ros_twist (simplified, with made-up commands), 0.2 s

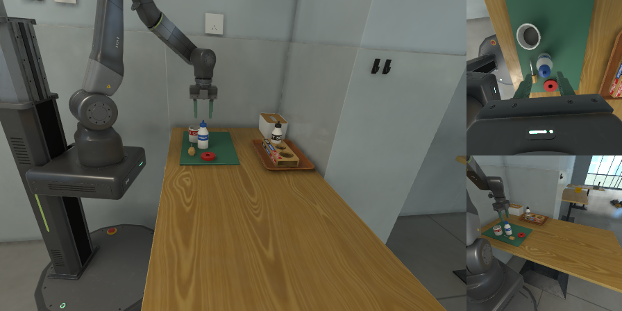R 389 232 160, 0 0 -100, 98 18 0, 50. Base. Camera 522 -778 469, 1 90 -44, 100 2 6

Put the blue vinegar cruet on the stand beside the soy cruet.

twist: {linear: {x: 0.001, y: -0.003, z: -0.070}, angular: {x: 0.00, y: 0.00, z: 0.00}}
gripper: {position: 0.050}
cmd_vel: {linear: {x: 0.000, y: 0.000}, angular: {z: 0.00}}
